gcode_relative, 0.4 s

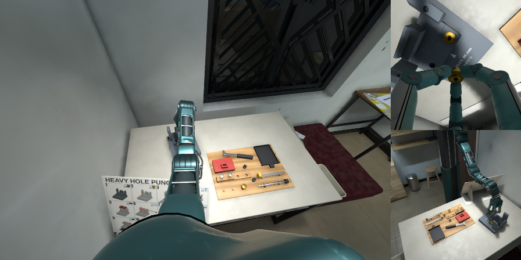R 616 -224 151, -6 0 -100, -99 8 6, 19, tips 0 -17 152, 15 9 152, -16 9 152. Base. Head -26 50. Camera 99 -34 835, 57 -29 -77, -44 -90 0

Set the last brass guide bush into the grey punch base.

G91 G1 X32.4 Y39.2 Z-44.3 A0.0 B-2.8 C-1.4 S3.6
M100 (thumb) 0.0 3.7 -2.2
M100 (index) -4.9 -2.9 -3.9
M100 (middle) 4.3 -3.2 -4.3
